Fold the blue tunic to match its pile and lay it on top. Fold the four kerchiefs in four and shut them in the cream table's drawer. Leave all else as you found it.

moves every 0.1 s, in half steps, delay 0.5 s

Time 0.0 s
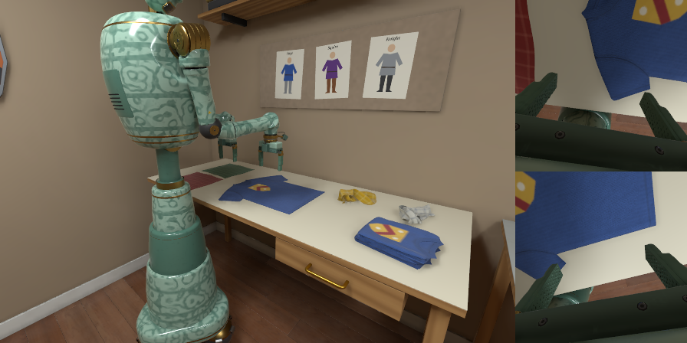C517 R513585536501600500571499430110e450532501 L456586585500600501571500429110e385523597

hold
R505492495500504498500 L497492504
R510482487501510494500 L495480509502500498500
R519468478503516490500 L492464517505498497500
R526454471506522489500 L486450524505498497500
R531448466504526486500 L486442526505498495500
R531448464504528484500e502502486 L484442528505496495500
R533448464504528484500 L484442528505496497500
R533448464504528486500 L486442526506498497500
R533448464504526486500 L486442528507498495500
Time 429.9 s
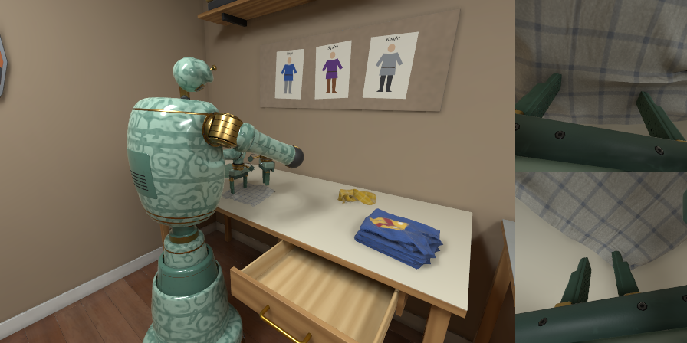C517 R509615567500600499466500594029e533562499 L470633585500600501439501421100e399583598

R503500506502498498503
hold
hold
R500500500500500500500
hold
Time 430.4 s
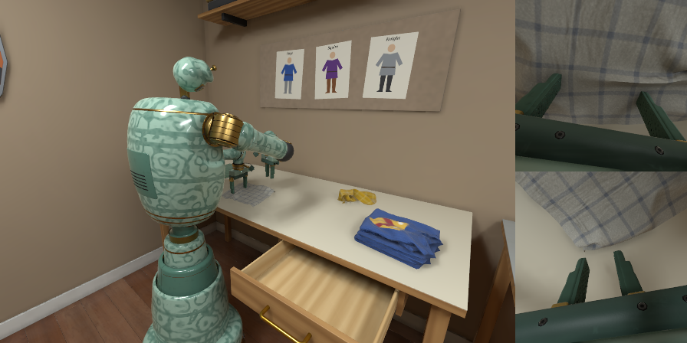C517 R515612584500600499444501583034e524558513 L470633585500600501439501421100e399583598

hold
R500502498500508500497
R501504496500516500493
R501508494500526500500
R501510492500532500496
R501510492500536500500
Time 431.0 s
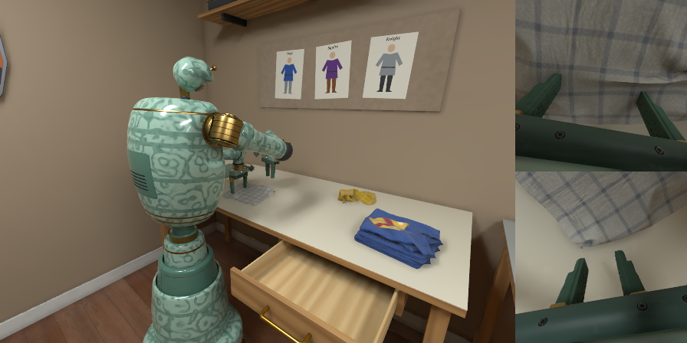C517 R516612585500600500444500583037e524559513 L470633585500600501439501421100e399583598

R501510492500536500496
R501510492500536500500
R501510490500536500496
R501510490500536500500
R501510492500536500496
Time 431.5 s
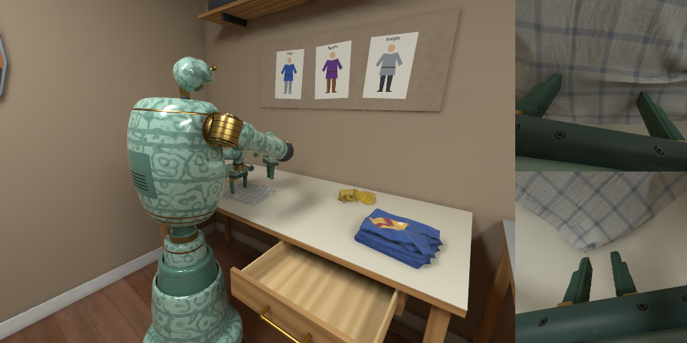C517 R516614583500600500467500594026e525559511 L470633585500600501439501421100e399583598

R501510492500536500500
R503508490500534502496
R501508490500536502500
R501510492500536500500
R501512492500536500500
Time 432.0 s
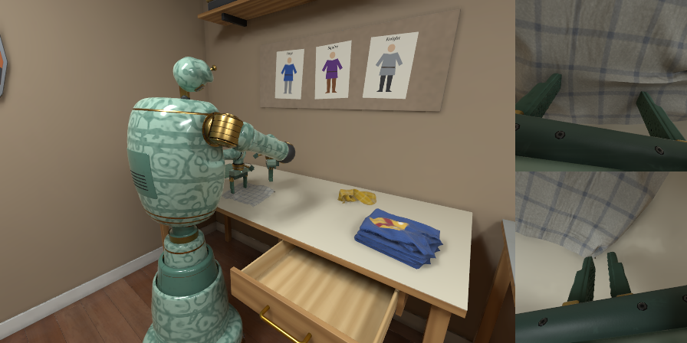C517 R516617580500600500501500600014e527560509 L470633585500600501439501421100e399583598

R501510490498536500490
R501510490498534500500
R501512492500532500500
R501526494500526500500
R501540496500516500500
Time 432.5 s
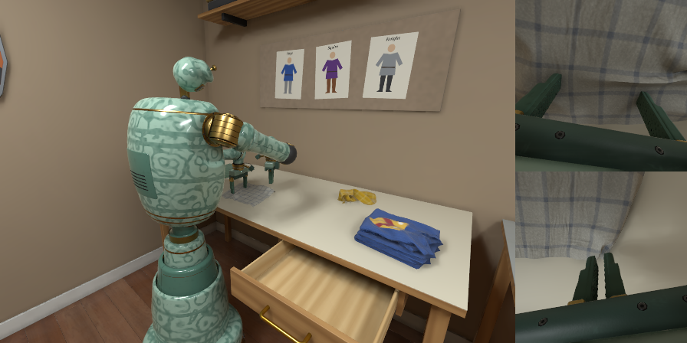C517 R517619578500600501532499595010e528561507 L470633585500600501439501421100e399583598

R500544498500508500500
R500536500
R500520500
hold
hold
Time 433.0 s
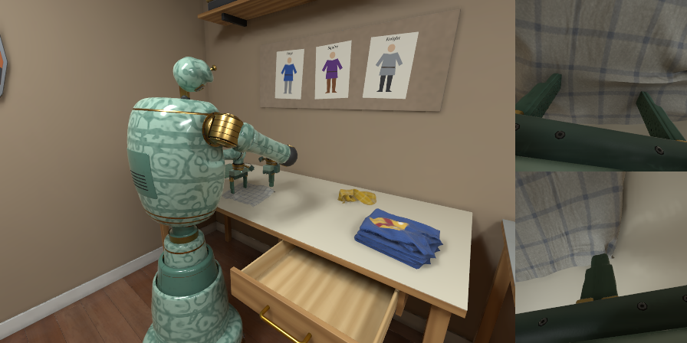C517 R517624576500600500558500582000e528563505 L470633585500600501439501421100e399583598

hold
hold
hold
R500502500
hold
R500502500
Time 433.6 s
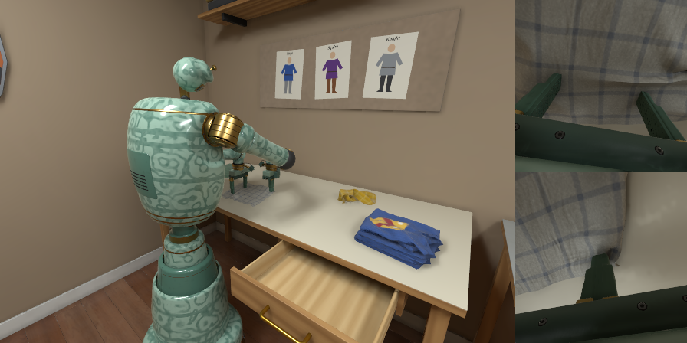C517 R517631576500600500559500581000e526566505 L470633585500600501439501421100e399583598

R500502502
R500502502500500500510
R502500502500500500507
R504500503
R505498507
R505498509500500500519
R507498509
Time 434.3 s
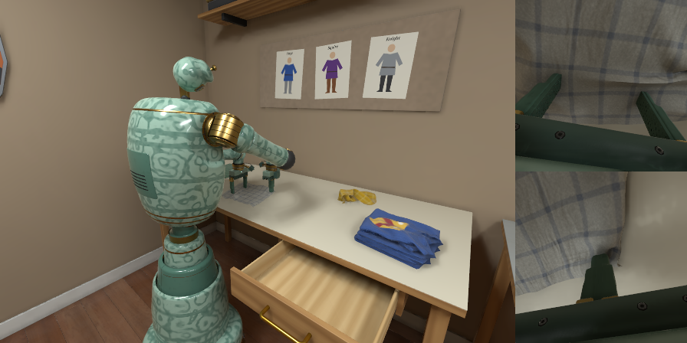C517 R517631576500600500559500581000e526567505 L470633585500600501439501421100e399583598

R507500511500500500519
R509502511
R509502509500500500508
R507502509
R503502508502500500503
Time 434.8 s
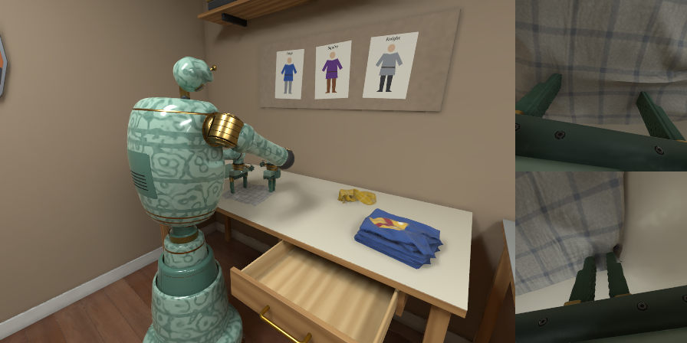C517 R518631578500600500559500580023e525566507 L470633585500600501439501421100e399583598

R503502505
R502502502500500500500
hold
R500502500
hold
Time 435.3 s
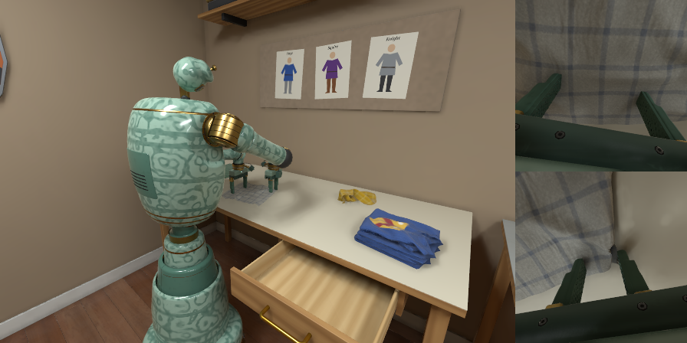C517 R520632580500600500559500581046e523566509 L470633585500600501439501421100e399583598

hold
hold
R498484498 L498492500498500502495
R497466495500498500497 L498474500498498502490
R492450487500496500500 L496452501498498500490
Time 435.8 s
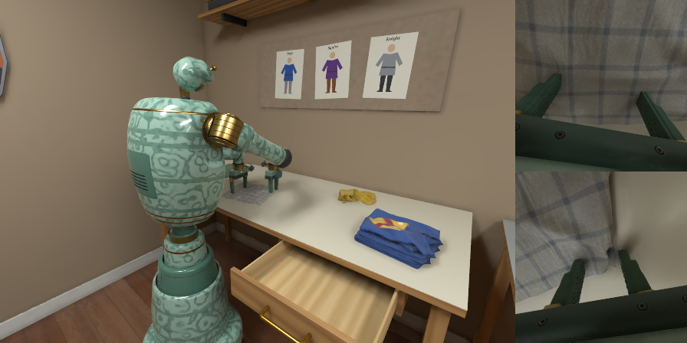C517 R520632581500600500559500581046e523566509 L470633585500600501439501421100e399583598

R485442476 L492440503498498500482
R478442467498496500500 L489440505500496502500
R471446460498496500500 L487446504500494502486
R468450453 L485450506500494500500
R467450451500496500496 L485448506500494500487
R467450451 L485448506500494500500e497466522
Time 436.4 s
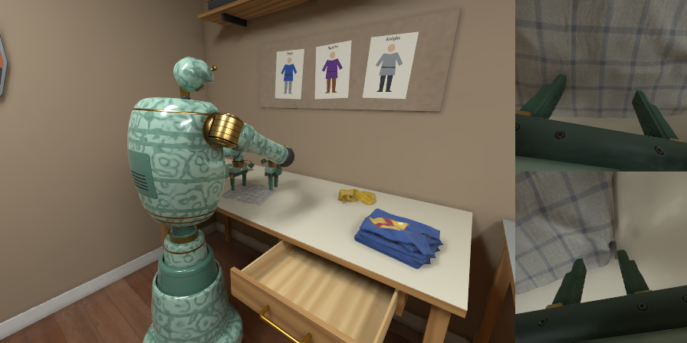C517 R519626579500600500558500581043e526564507 L469627585500600500439500420088e399580601

R470452455498496502500 L487452504498494502493e497470520
R475462462 L489462507
R482472473 L494472503500496500500
R490484484 L496486501
L498496500
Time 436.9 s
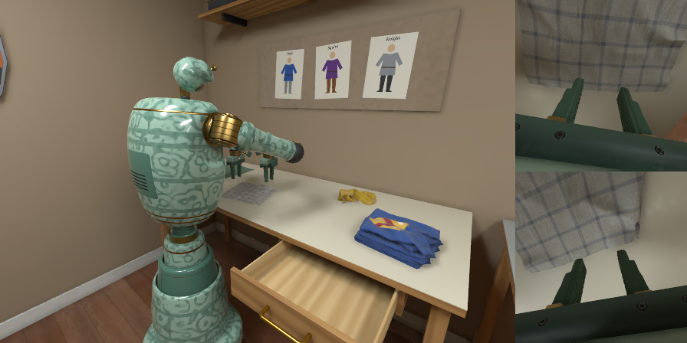C517 R511610567501600501555499583039e536556498 L465610587500600500444500417045e398568610

R498500500
hold
hold
hold
hold
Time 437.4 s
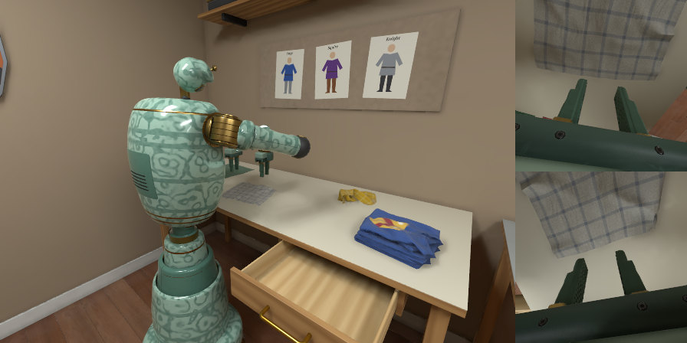C517 R506602560500600500554500584039e539551495 L463603588500600499447500415038e397564613

R498498500
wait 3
R502514500500498500500 L498512502
R504530503500496500500 L498528502500498500500
R505546505500494500500 L495544503500496500500
R507556505500494500497 L495554503500494500500
R507562505500494500500 L493560505502494500500e483544475
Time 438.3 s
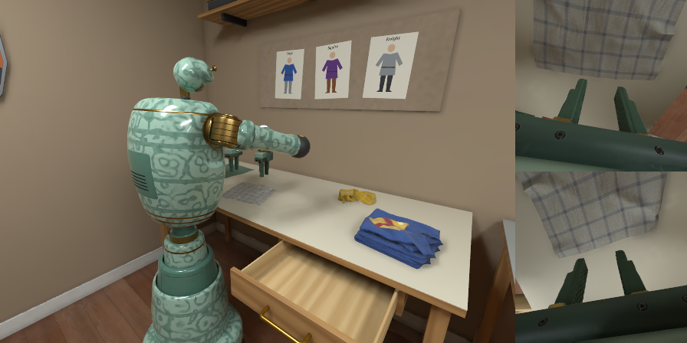C517 R506602560500600500554500584039e539551496 L463603588500600499447499415038e397564613

R507564505502494498500 L493560505502496498500e482546473
R505564505502496498500 L494560503502496498500e484542473
R505560505502496500500 L496558501500496500500
R504550503 L498550502
R500536500 L500536500
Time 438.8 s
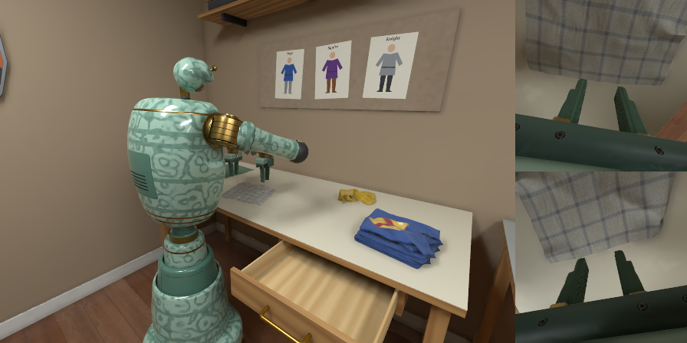C517 R507611561500600499551501586036e537558495 L463612589499600499449499414038e395570610

R498518498 L498518498
L498504500
hold
hold
R500500500
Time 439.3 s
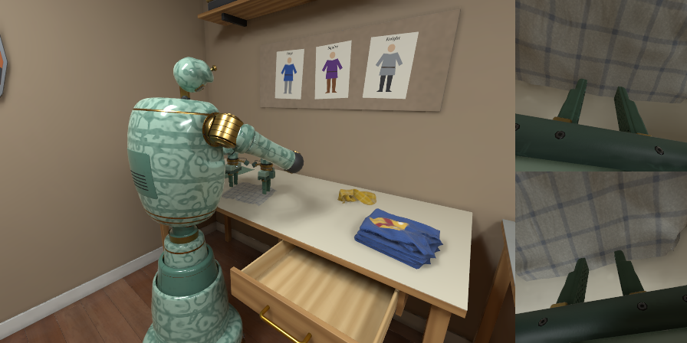C517 R509629562500600500547500588036e532569494 L462629590499600499452499412038e391581603

R500502500 L500500498
R500504500 L500504498
R500504500 L500506500
R500504498 L498504500
R498506498 L498504498
R498506500 L500504498
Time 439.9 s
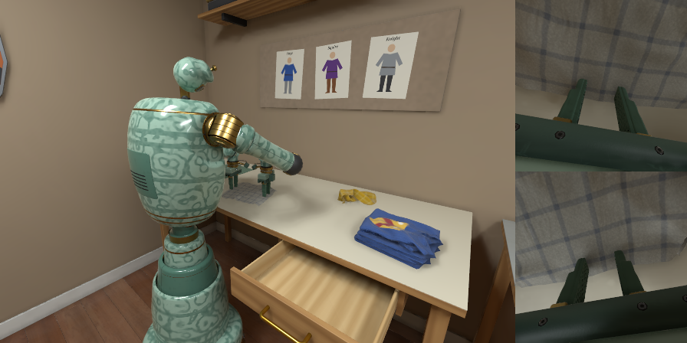C517 R509631562500600500547500588036e532569494 L462630590500600499452499412038e390581602

R500504500 L500504500
R500504500500500500495 L500504500500500500493
L500504500
R500506500500500500495
R500504500 L500504500
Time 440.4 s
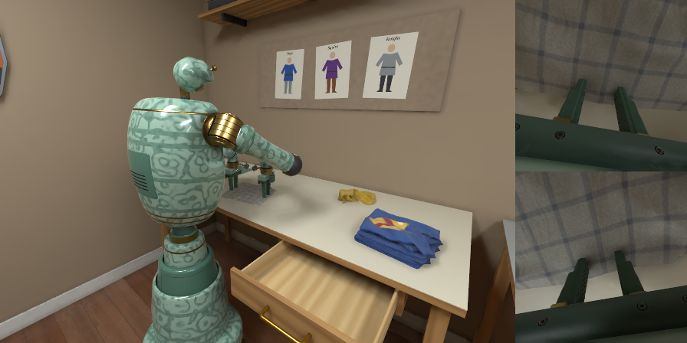C517 R509632562500600500547500588036e531570493 L462632590500600499452499412038e390582602

hold
L498504500500500500500
R500504500500500500494 L500504500500500500494
hold
hold
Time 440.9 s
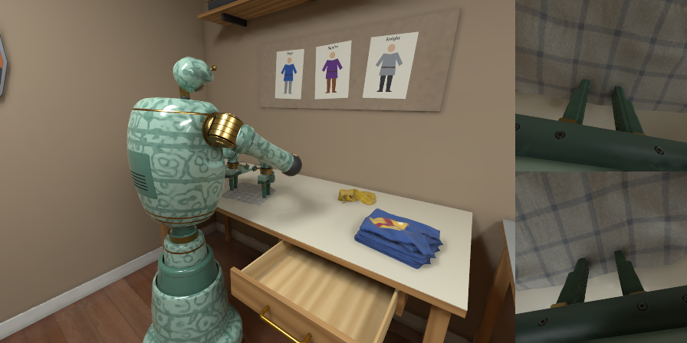C517 R509632562500600500547500588036e531570494 L462633590500600500452500412031e390582601

hold
R500504500500500500495 L498504500500500500495
hold
R500504498500500500494 L498506498498500500495
hold
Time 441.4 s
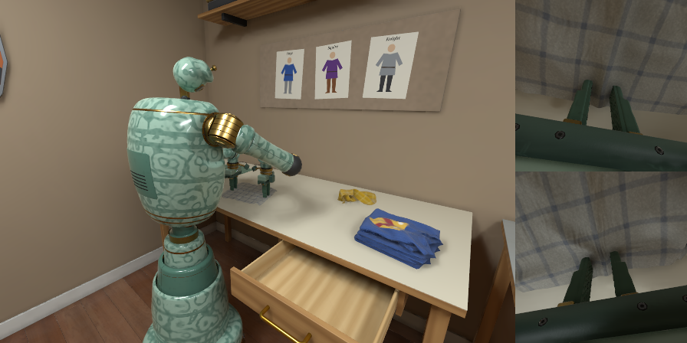C517 R509632562500600500547500588025e531570494 L462633590500600500452500412025e390582601

R500506500500500500496 L498504500500500500495
hold
R500504498500500500497 L500504500500500502497
hold
R500504500500500500497
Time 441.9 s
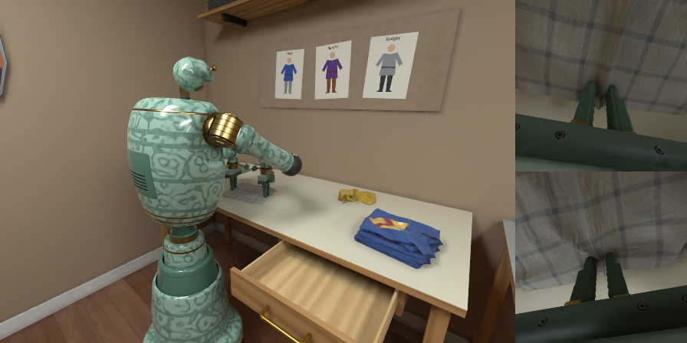C517 R509632562500600500547499588014e531570494 L462633590500600500452500412015e390582601

hold
L498504500500500500495
hold
L500506500
R500506498
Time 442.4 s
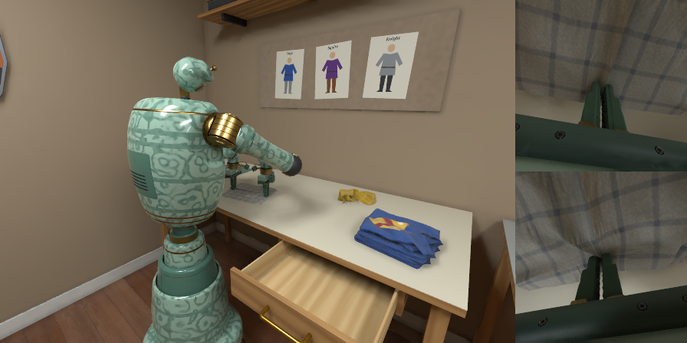C517 R509632562501600501547499588002e531570494 L462633590500600500452500412005e391582601

L498504500
hold
R500504498
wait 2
R498490498498502500500 L498490500
R499474496 L498472498498502500500
R497452494500506502500 L498450498498506500500
R493438491500508502500 L497438495500506500500
R488438484498508500500 L491438489500506500500
